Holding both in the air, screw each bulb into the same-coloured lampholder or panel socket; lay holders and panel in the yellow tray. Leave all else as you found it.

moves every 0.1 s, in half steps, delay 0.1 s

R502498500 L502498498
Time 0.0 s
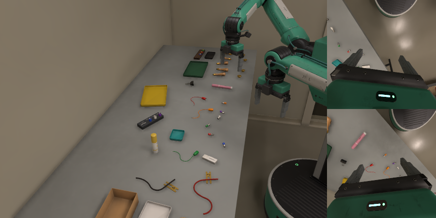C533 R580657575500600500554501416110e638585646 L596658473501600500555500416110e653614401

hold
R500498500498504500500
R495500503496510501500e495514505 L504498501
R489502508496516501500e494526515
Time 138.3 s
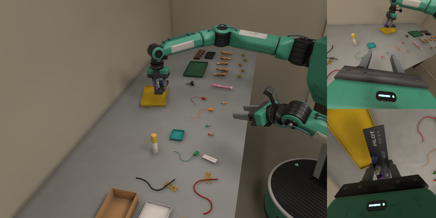C533 R486686579503600498597497477043e574626608 L564651463439537570575499566056e674655379

R479544531505476505500
R493534509
R502516498
hold
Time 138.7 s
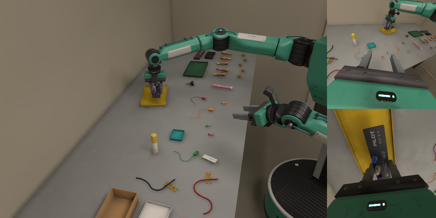C533 R481695585501600501600499492043e572630605 L564651463439537570575499566056e674655379

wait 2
L502498500
hold
R502494498
hold
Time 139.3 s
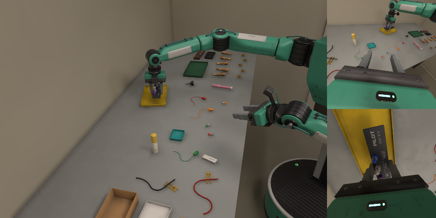C533 R481695585501600501600499492043e572630605 L564651463439537570575499566056e674655379

hold
R504496499
hold
R504498501
R504506501500498500500
R506516503
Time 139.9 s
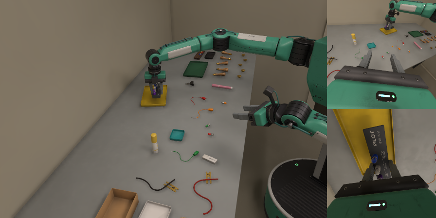C533 R481695585501600501600500492043e572630605 L564651463439537570575499566056e674655379

R508528503
R509536505
R508532503
R506522503498500500500
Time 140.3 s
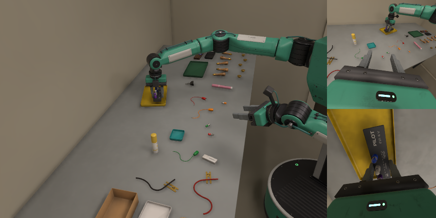C533 R482702586501600501600499493043e572633606 L564651463439537570575499566056e674655379

R504512501
R504504501
hold
hold
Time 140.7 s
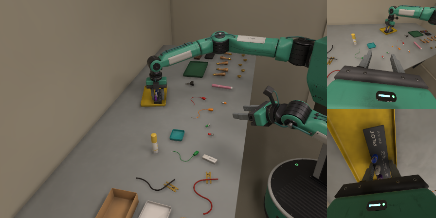C533 R482705586501600500600499493043e572635606 L564651463439537570575499566056e674655379

hold
R504496499500500500510
R504496499500500500507
hold
hold
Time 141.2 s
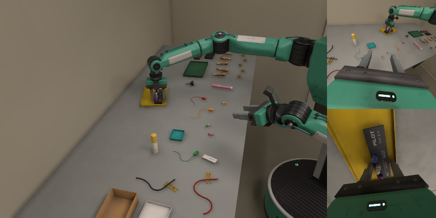C533 R483705586501600500600499493052e572635606 L564651463439537570575499566056e674655379

hold
hold
R502484500 L506500515496502499468
R502468500 L507502533492506501500
R502442500e501474494 L511504566484512502500
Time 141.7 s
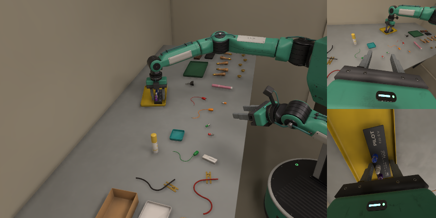C533 R482704586501600500600499493050e572634606 L564652464439538570575500566046e673654379

R506424499502502502500 L513508591478518501500
R519422495502512500500 L515506605473520502500e439458546
R540436492500526500500 L515510609473522502500e436456553
R569460486500546500500 L515508607473522502500
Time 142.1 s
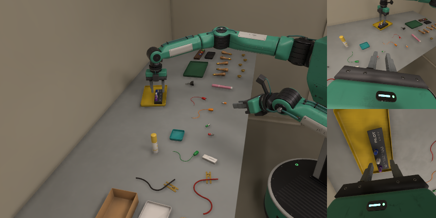C533 R484691586500600500599500489050e574628609 L565653481447548570582510556024e664648385

R596482481500566500500 L514508601476522501500
R612496478500576500500 L511504576482516501500
R617500474500580500500 L509502548490510501500
R617502472500582498500 L507500519
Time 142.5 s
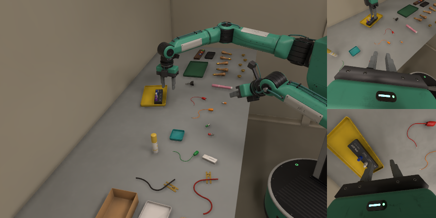C533 R501686582500600500586501449050e584628625 L567655502457559568589519541024e652641397

R619502471498584498500 L503498505500502500500
R619504473498582498500 L502498498
R619504475498582498500
R617502474500582498500
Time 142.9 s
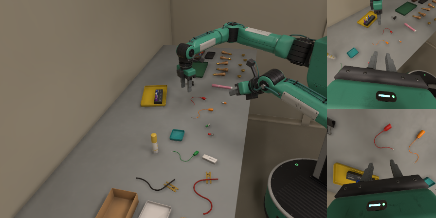C533 R522686577499600500549501413050e595633638 L568655504458560568590519539024e651640399

R617504474500582498500
R615508474500576498500
R613514476498568498500
R604528479498548498500
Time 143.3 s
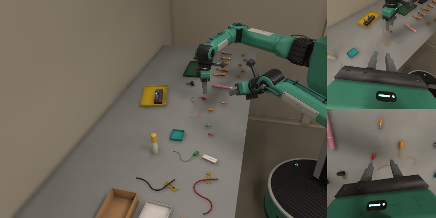C533 R548688571499600501486500401050e604637645 L568655505458560568590519539024e651640399

R590540480500528498500
R567540485500512498500
R542528490
R523514495e506508501
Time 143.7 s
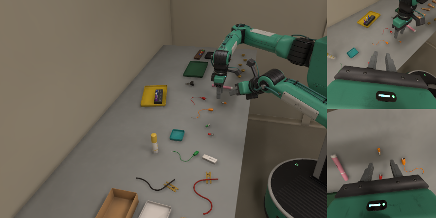C533 R566695567500600501463500407050e610640649 L568655504458560568590519539024e651640399

Re502506500
hold
hold
R502498498500500500472
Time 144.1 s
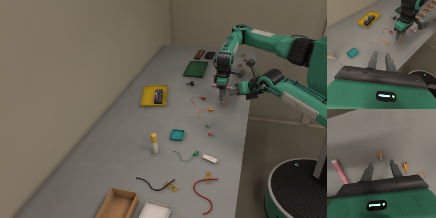C533 R569697567500600500463500407050e610641649 L568655505458560568590519539024e651640399

hold
hold
R502498500
hold
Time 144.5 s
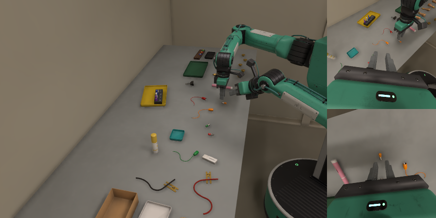C533 R569697566500600500463500407022e610641649 L568655504458560568590519539024e651640399

R502500500
R502504500
R504514501
R504526501500502502500
R504534501
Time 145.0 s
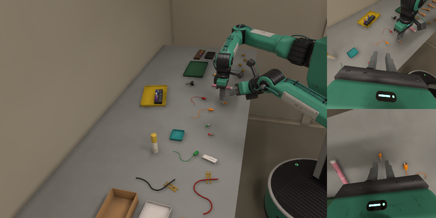C533 R569698567500600500463500407022e610641649 L568655504458560568590519539024e651640399

R504534501
R502526500
R502514500
hold
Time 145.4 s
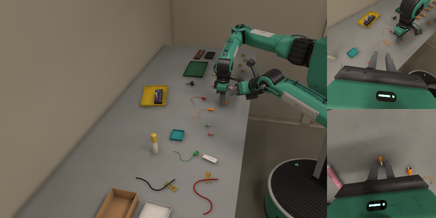C533 R569706567500600500462500408022e610641649 L568655504458560568590519539024e651640399

hold
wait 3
R502500500
hold
hold
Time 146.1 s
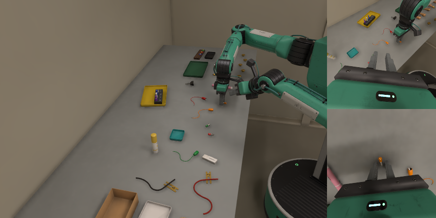C533 R569707567500600500462500408022e610641649 L568655504458560568590519539024e651640399

hold
R502496500500500500478
hold
hold
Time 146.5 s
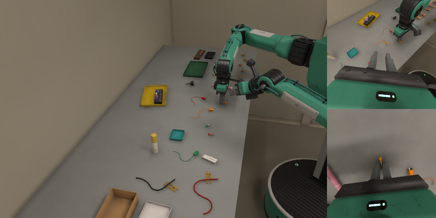C533 R569707567500600500462500408009e611641649 L568655504458560568590519539024e651640399

hold
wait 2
R502480498
R503458494498502500500
R499432478492508499500
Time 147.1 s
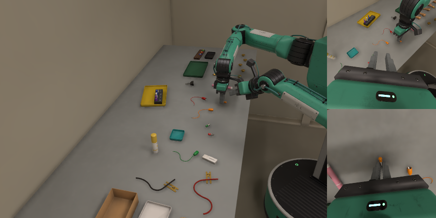C533 R569704567500600500462500408008e611641649 L568655504458560568590519539024e651640399

R495416453484518496500
R489416420473530492500
R487424393463540489500
R485428379458546486500
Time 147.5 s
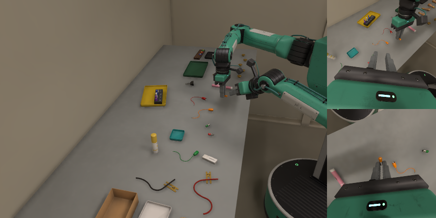C533 R567688555502599485447489416008e607639647 L568655504458560568590519539024e651640399

R486428375456548482500e455464463 Le496502501
R483428376457546478500e457460460
R483426378459544474500
R490432389465536477500
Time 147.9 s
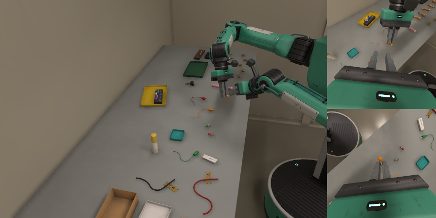C533 R563673529506589455421477444008e597632640 L568655505458560568590519539024e651640399

R499440405471528480500
R507458436482516487500
R509474463491508495500
R506488485
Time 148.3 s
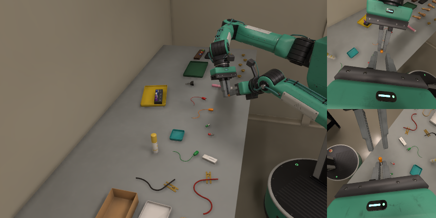C533 R563663512508579440410480462008e591627632 L568655504458560568590519539024e651641399

hold
hold
hold
L500502502
L497508508498500500500
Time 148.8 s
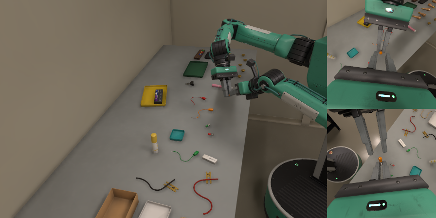C533 R563662511508579439409480463008e590626632 L568655504458560568590519539024e651641399

L492514513e490502515
L490514515e490502515
L494512513
R504498499 L497508508
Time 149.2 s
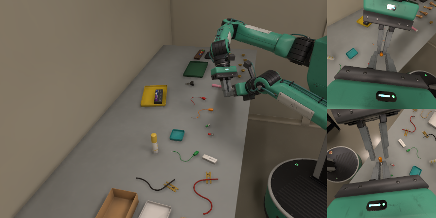C533 R563662511508579439409480463008e590625632 L565659507458561568590519538024e649641402

hold
hold
L504498501
hold
L504498501500502500476
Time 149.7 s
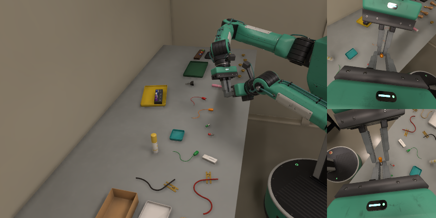C533 R563662511508579439409480463008e590626632 L565659508458561568590519538024e648641403

hold
L502498498500500500500
hold
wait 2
R502498500500500500518
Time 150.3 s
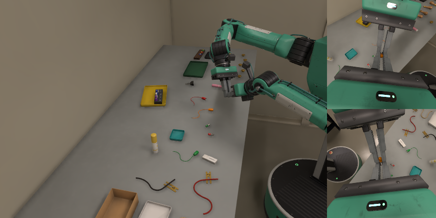C533 R563662511508579439409480463008e590626632 L565659508459561568591519538009e648642403

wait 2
L504498501
hold
R504498499
hold
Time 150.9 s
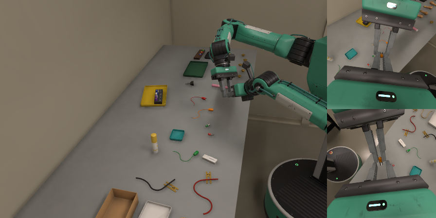C533 R563662511508579439409480463026e590626632 L565659508459561568590519538009e648642403

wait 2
R497504508 L509490491
R491514519502498502500 L517482482
R487528535509490509500 L520476477
R486538544516480516500 L519478480502498498500
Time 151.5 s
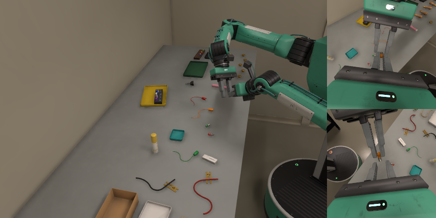C533 R562663512508579439409480463026e591627633 L566658507459561568590519538009e650641401

R485542550525468522500 L512486488
R487544551533460527500 L505494495500500500500
R491544547536456527500
R491544549537452525500
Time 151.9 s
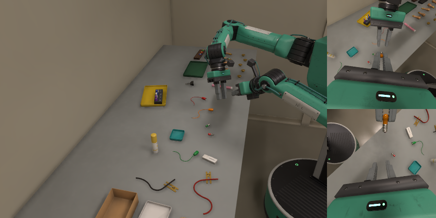C533 R558673523506589455424475440026e591628633 L568655504458561568590518539009e651640398

R491542549537450521500e484486482 L504498501
R491540549536452517500
R491540551536454513500
R488544557533458509500
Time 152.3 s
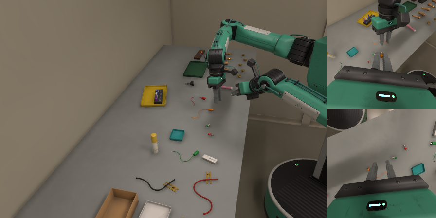C533 R556682533503598481453484413026e588626630 L568655504459561568590519539009e651640399

R485550563523470505500
R482554566514482504500
R486544555
R491528535502498500500
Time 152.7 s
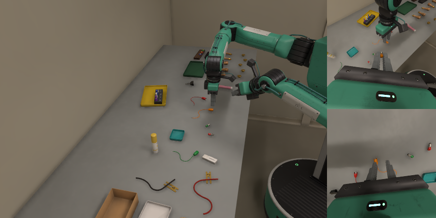C533 R553692544501600498474498403026e589629631 L568655504459561568590519539009e651640399

R498512516
hold
R502498498
hold
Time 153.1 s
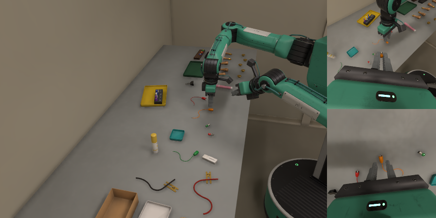C533 R551697551500600500476500403026e591631634 L568655504459561568590519539009e651640398

hold
R502504500
R504510501
R504522501
R504530501
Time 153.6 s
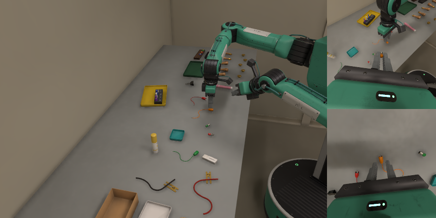C533 R551699551500600500476500403026e591631634 L568655504459561568590519539009e651640399

R504530501
R502524500
R502516500e495492493
R502508498e496496497
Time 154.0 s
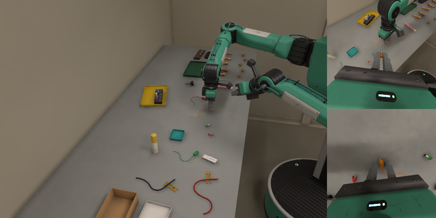C533 R551705551500600500476500403026e591632633 L568655504459561568590519539009e651640399

R502500498500502502500e497496495
Re497500495
hold
hold
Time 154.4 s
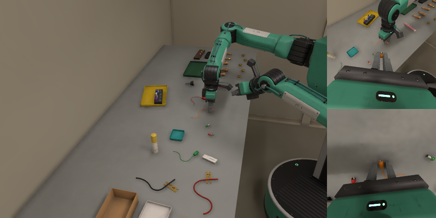C533 R551706551500600500476500403026e590631633 L568655504459561568590519539009e651640399

R502498500500500500474
hold
hold
hold
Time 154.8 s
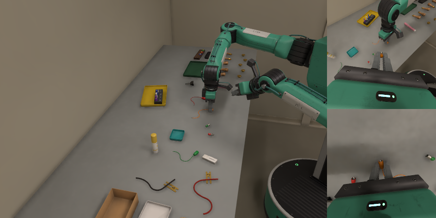C533 R551706551500600500475500403013e590632633 L568655504459561568590519539009e651640399

hold
hold
R504478501
R504454501
R502420498
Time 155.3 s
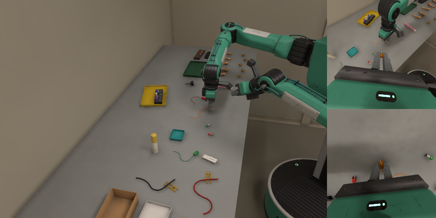C533 R551704551500600500475500403013e591632633 L568655504459561568590519539009e651640399

R503392496
R505380493498502500500
R508388485492510499500e501474496
R511418465482524495500e499478496
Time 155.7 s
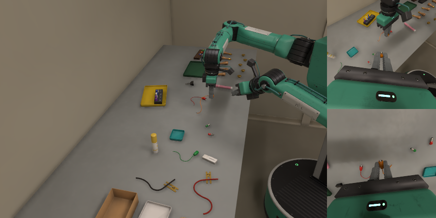C533 R551685551500600499475499403013e592630635 L568655504459561568590519539009e651640399

R516446446473536492500
R520470432465544487500
R521478424460548482500
R523480423459550478500
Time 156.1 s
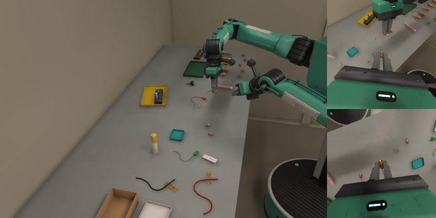C533 R554672539504597478449482416013e592627634 L568655504459561568590519539009e651640399

R523478423459550476500
R523478424460548472500
R523476424462544470500
R524474431469534473500
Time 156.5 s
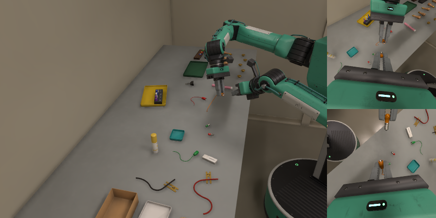C533 R558668525507588452423475442013e593628635 L568655504459561568590519539009e651640399

R525472439477524479500
R521474454486514488500e488486484
R516480472
R510488489
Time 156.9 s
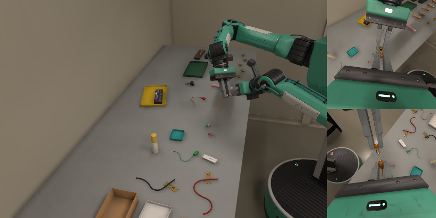C533 R562663511510576436410480462013e591628633 L568655504459561568590519539009e651640399

hold
hold
hold
hold
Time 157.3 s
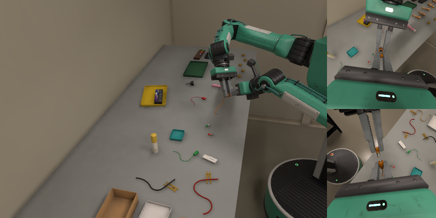C533 R563662511509576436410480463013e591627633 L568655504459561568590519539009e651640399

hold
hold
hold
hold
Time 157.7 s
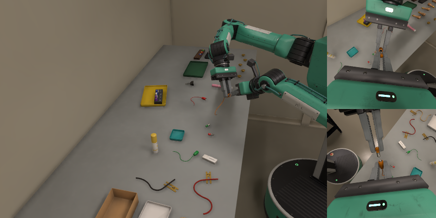C533 R563662511509576436410480462013e591627633 L568655504459561568590519539009e651640399

hold
hold
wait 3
L502500500
L500500502502500500500
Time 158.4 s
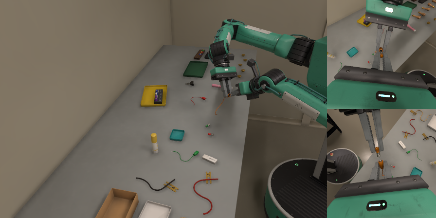C533 R563662511509576436410480462013e591627633 L568655504459561568590519539009e651640399

L497502504502500502500
L497504506502500502500
L497506508502500502500
L497504508
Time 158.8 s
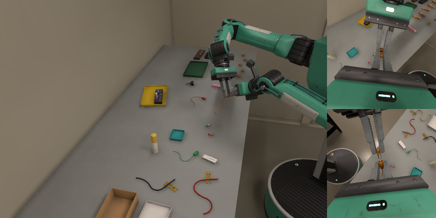C533 R563662511509576436410480462013e591627633 L568656504458560568590519539009e651641399

L499504506
L499504506
R504496499
L502500502
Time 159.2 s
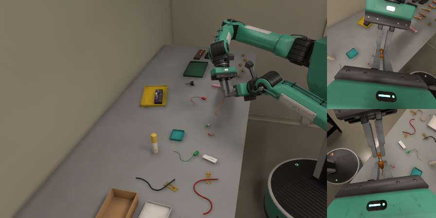C533 R563662511509576436410480462013e591627633 L566657506458559569590519539009e650642400

hold
hold
hold
hold
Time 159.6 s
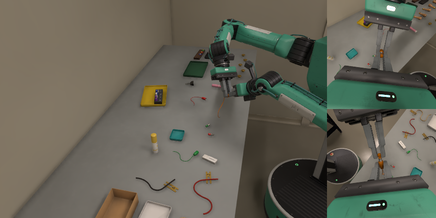C533 R563662511509576436410480463013e591627632 L566658506458559569590519539009e650642401

hold
hold
hold
hold
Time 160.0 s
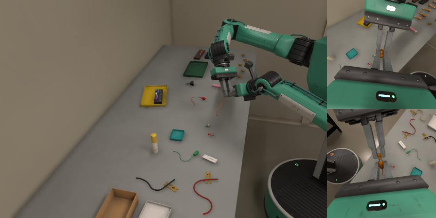C533 R563662511509576436410480462013e591627632 L566658506458559569590519539009e650642401

hold
hold
hold
hold
